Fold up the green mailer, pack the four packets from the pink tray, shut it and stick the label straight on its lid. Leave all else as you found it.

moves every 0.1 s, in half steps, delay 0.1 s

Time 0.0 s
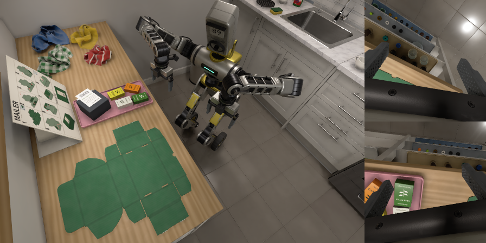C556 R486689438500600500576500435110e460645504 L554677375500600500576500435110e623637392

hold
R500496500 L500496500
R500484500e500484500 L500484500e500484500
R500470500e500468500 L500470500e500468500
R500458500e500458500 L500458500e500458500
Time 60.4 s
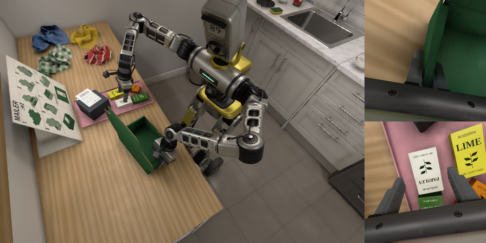C556 R433702424479597488451500587068e450640502 L486714332468590471433500574009e566641320

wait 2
R500514502
R500530502
R498546502
R498552502
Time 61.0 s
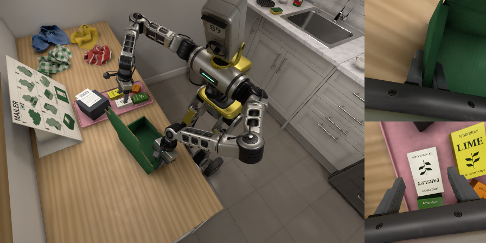C556 R433705425479597488451500587068e450641502 L486714332468590471433500574009e566640320

R500544502
R500528502
R500512500
hold
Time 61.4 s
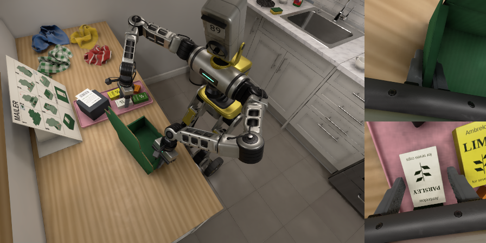C556 R433714425479597488450500587068e449643501 L486714332468590471433500574009e566640320

hold
R500500500500500500482 L500500500500500502521
hold
L502502502500500500500
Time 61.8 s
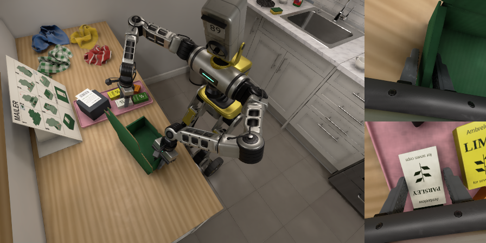C556 R433714425479597488451500587051e449644501 L486714332467590471433499574030e566640320

R500500500500500500497
R500496500 L500496500
R500472498 L498470498
R501442490500500500496 L496438494498504502500
R507420465500498500509 L501408490498512498500
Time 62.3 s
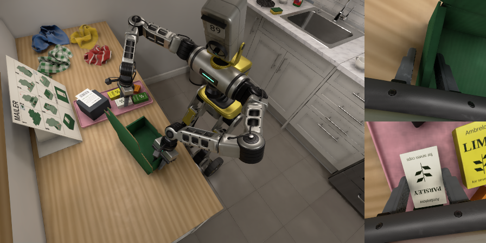C556 R432712425479597488451500587051e449643502 L486712332467590471433500574030e566639320

R513414437500496500500 L513398483499522490500
R523434408500494500500 L534418467506542477500
R536460391500492500500e488454395 L553448458511560465500
R552478388500492500500e496460388 L561462451513568461500
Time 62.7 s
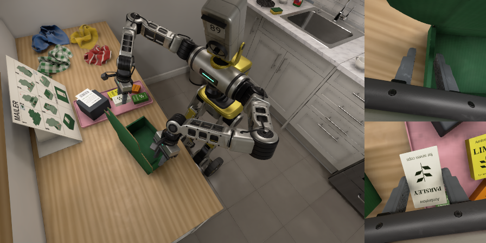C556 R435695412479597487448500586051e447635491 L489692328470593478448504585030e574632320

R562488393500492500500e502472392 L557466452513572465500
R571496398498492500500e510478393 L539468453512576477500
R577500402498492500500 L518472452511580489500
R579498402500492500500 L494474452510580505500
